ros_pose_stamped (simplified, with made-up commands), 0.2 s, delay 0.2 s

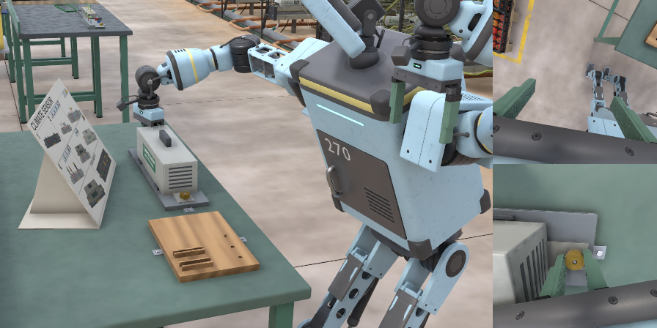R 337 -692 33, 0 0 -100, 11 -99 0, 25. L 281 367 403, 0 0 -100, 0 -100 0, 110. Base. Camera 1115 1163 754, -49 -79 -36, -86 51 4
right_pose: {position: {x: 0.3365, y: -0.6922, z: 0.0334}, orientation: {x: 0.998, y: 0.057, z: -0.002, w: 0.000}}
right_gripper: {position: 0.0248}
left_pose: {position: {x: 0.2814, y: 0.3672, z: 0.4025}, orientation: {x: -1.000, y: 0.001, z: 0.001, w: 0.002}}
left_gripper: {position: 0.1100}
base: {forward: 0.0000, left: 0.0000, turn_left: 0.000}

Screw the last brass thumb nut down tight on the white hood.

right_pose: {position: {x: 0.3370, y: -0.6915, z: 0.0334}, orientation: {x: 0.910, y: 0.414, z: -0.001, w: 0.000}}
right_gripper: {position: 0.0398}
left_pose: {position: {x: 0.2816, y: 0.3675, z: 0.4023}, orientation: {x: -1.000, y: 0.001, z: 0.001, w: 0.002}}
base: {forward: 0.0002, left: -0.0002, turn_left: 0.000}
